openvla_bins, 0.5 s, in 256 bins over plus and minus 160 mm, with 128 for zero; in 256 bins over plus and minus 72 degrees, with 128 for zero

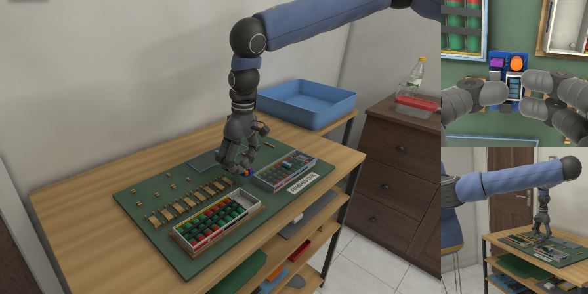R 56 62 797, -1 89 46, -72 32 -62, 10, tips 0 -17 159, 15 15 160, -15 16 160. Base. Camera 520, 1 -87 -50

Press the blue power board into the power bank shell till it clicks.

130 166 66 122 130 131 0 128 128 128 128 128 128 128 128 128 128 128 128
